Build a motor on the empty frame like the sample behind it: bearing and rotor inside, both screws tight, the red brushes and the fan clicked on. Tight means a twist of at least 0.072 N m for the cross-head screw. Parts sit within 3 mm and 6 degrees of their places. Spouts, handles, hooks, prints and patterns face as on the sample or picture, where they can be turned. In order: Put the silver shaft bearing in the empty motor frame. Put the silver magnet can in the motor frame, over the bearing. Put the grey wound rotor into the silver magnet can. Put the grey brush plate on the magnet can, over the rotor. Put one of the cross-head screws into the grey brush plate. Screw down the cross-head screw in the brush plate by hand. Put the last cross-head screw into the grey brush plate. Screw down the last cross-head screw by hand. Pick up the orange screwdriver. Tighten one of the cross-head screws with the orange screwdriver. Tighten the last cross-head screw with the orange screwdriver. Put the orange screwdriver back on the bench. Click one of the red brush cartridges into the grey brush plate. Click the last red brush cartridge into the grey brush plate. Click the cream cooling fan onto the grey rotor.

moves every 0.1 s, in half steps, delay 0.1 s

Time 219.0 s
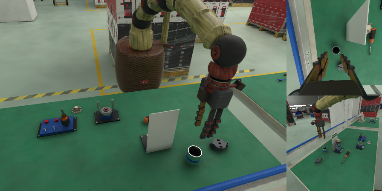C536 R558614361500600500474500597045e529529463

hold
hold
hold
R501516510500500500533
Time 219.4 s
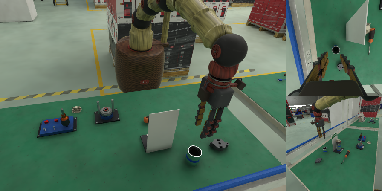C536 R558615361500600500474500597045e529529463

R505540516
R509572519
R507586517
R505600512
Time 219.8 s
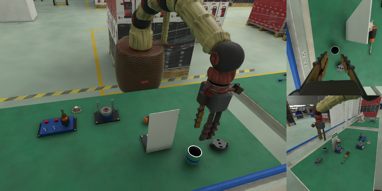C536 R560625363500600500474500597045e531531462

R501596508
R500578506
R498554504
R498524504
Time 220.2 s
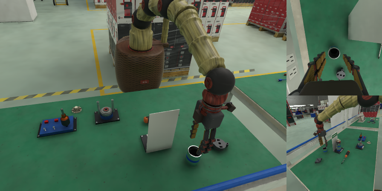C536 R561643364500600501474499597073e532538460

hold
R498494502
hold
hold
